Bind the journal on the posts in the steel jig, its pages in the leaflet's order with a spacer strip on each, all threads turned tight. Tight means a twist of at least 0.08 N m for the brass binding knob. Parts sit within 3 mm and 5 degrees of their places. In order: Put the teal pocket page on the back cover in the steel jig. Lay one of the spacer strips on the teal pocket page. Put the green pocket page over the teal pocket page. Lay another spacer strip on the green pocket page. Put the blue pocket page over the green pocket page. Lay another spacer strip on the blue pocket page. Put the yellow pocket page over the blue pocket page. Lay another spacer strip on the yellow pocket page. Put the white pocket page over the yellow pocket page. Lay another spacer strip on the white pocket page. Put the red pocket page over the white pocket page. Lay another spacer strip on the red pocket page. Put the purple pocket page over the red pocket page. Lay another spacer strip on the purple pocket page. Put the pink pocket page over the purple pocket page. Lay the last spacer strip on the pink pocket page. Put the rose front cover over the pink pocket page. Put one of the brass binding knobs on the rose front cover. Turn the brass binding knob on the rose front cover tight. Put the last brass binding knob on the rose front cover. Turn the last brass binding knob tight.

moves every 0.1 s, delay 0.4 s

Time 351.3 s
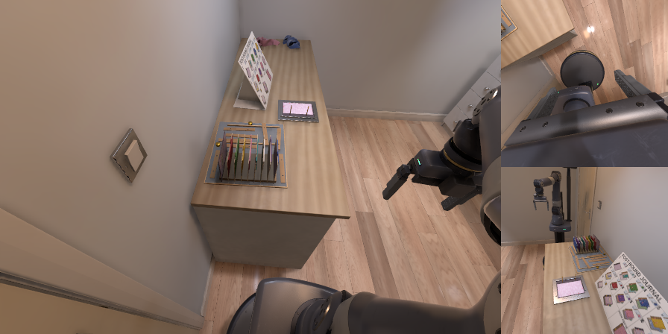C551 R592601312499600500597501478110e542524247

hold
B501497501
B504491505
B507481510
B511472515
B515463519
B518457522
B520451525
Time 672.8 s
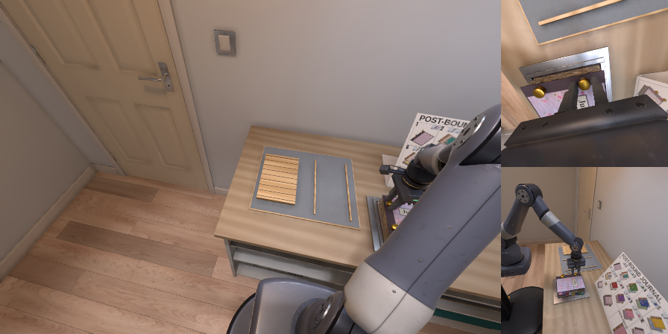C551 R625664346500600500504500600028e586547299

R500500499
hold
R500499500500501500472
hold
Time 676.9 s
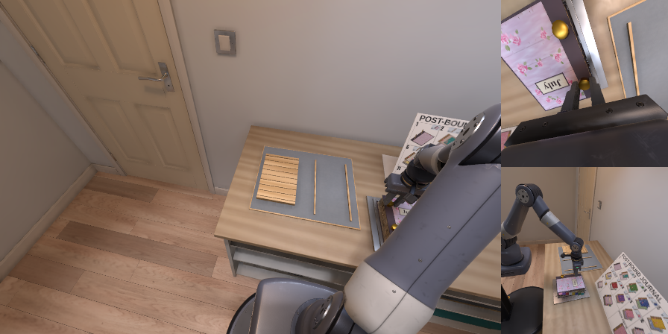C551 R625664346500600500409500542021e586547299

R500499499500500500510
R500499499500500500507
hold
hold
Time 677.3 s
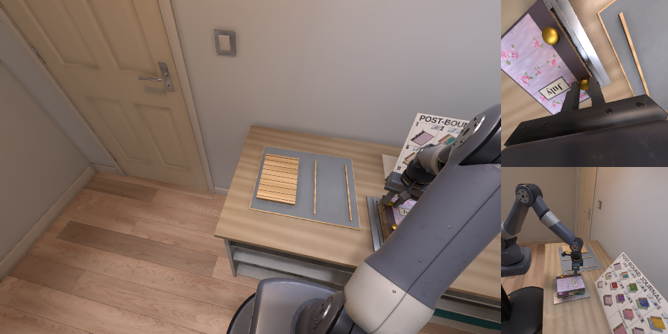C551 R625664346500600500412500547021e586547299

R499500500500487500500
R499500500500465500500
R500499499500451500500
R500499499500447500500
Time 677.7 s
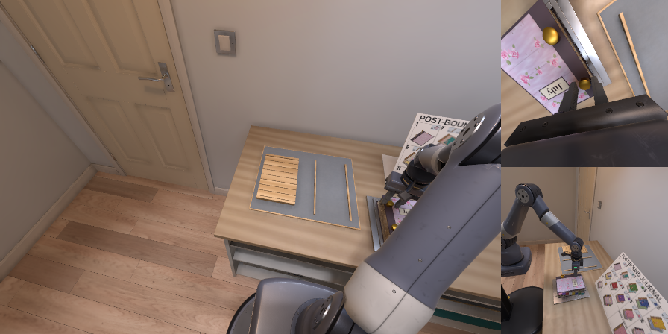C551 R625664346500600500412500547028e586547299

R500499499500445500500
R500500499500444500500
R500500500500445500500
R499500500500446500500
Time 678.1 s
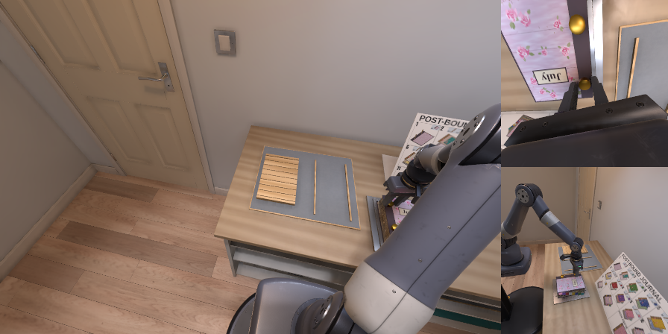C551 R625664346500600500401500484028e586547299

R499499499500446499500
R500499499500445499500
R500499499499445500500
R500500499499445500500
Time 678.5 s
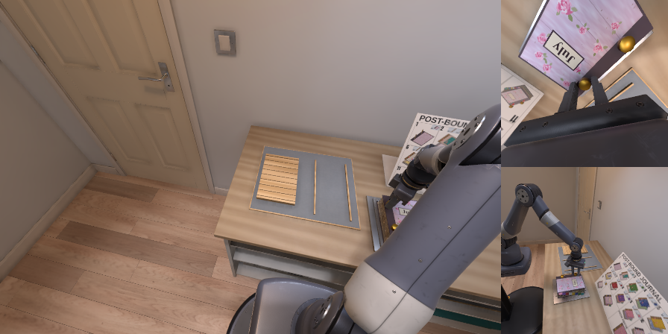C551 R625664346500600500446500416028e586547299

R500500500500445500500
R499499500500446500500
R499499499499445500500
R500499499499446500500
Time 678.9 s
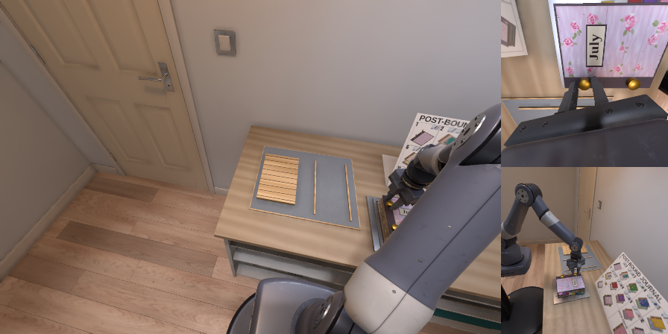C551 R625664346500600500517500401028e585546299

R500500499500446500500
R500500499500445500500
R500499499500444500500
R500499500500446500500
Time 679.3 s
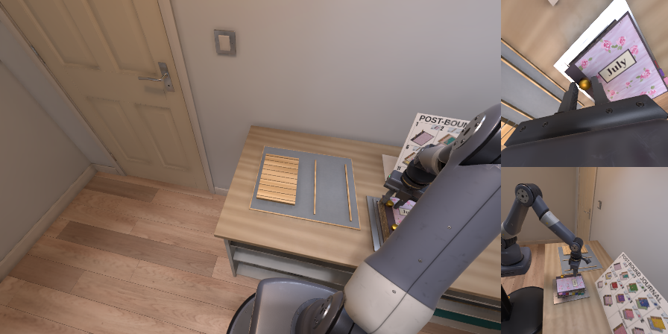C551 R625664346500600500589500455028e586547299

R500499500500446499500
R499500499499445499500
R499500499499445500500
R500499499500445500500
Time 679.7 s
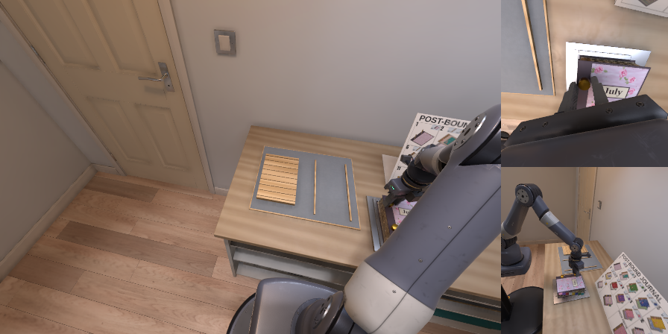C551 R625664346499600500593501536028e586547299

R500499499500445500500
R500499499500446500500
R500500500500446500500
R500500500500445500500
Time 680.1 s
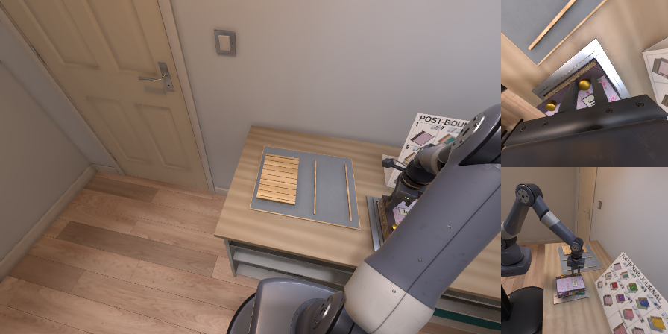C551 R625664346500600500536500593028e586547299

R499499499500457500500
R500499499500481499500
R500499499500496499500
hold
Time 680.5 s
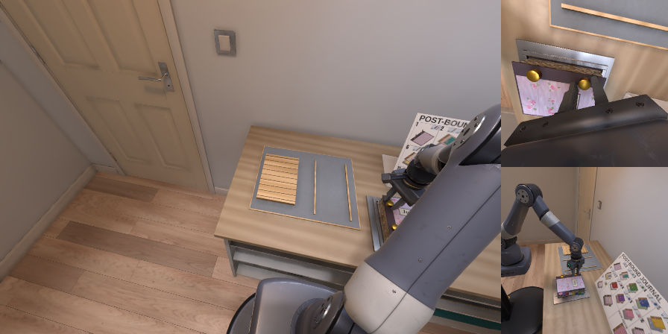C551 R625664346500600500464500593028e586547299

R500500500500500500472
R500500500
hold
hold
hold
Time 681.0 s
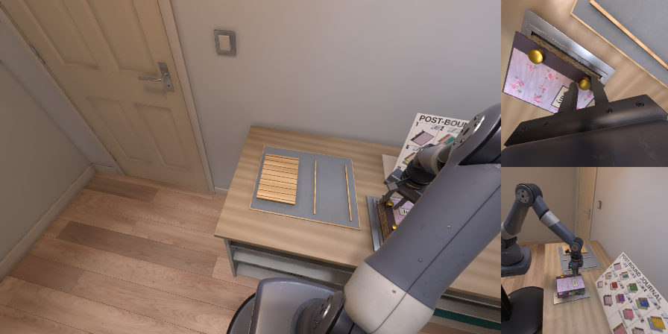C551 R625664346500600500440501580028e585546299

hold
hold
hold
R500499499500512500500
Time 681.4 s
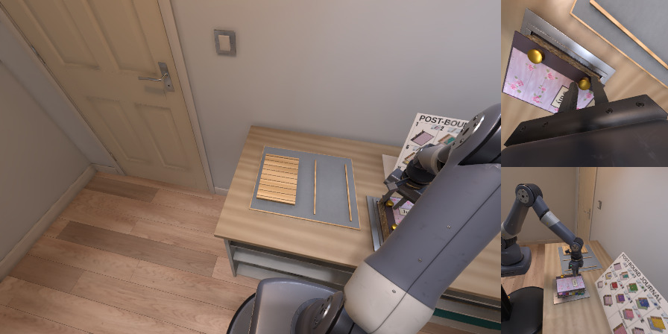C551 R625664346500600500440501580022e586547299

R500499499500533500500
R499499499501548500500
R499499499501552500500
R500499499501552501500
